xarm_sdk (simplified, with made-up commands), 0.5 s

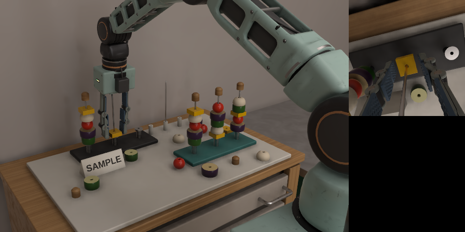R 692 80 76, 10 1 -99, 8 -100 -1, 44. Base. Camera -242 476 517, 78 -50 -37, -54 -84 0
arm.set_servo_cartesian([692.1, 80.3, 75.9, -179.6, -6.1, 4.4])
arm.set_gripper_position(269)
base.move(0.0, 0.0, 0.0)

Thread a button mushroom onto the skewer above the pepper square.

arm.set_servo_cartesian([691.8, 79.2, 157.7, -179.6, -6.1, 4.4])
arm.set_gripper_position(267)
base.move(-0.2, -0.2, 0.0)
